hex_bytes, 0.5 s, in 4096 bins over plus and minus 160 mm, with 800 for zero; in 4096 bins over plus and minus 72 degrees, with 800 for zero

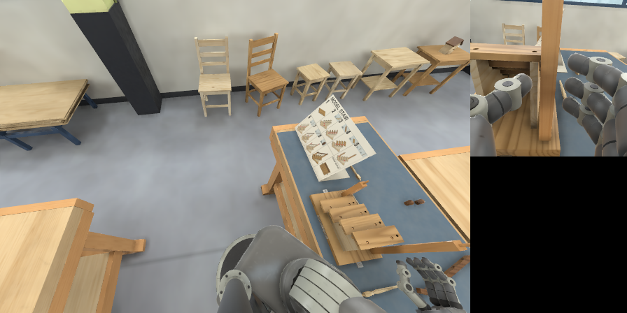R 627 694 -21, -12 0 99, 99 0 12, 39, tips 0 -32 176, 30 30 178, 0 30 178, -30 30 178. Base. Camera 867, 0 84 54, 100 0 0

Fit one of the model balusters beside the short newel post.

7F88007F0800800800BD3800800800800800800800800800800800800800800800
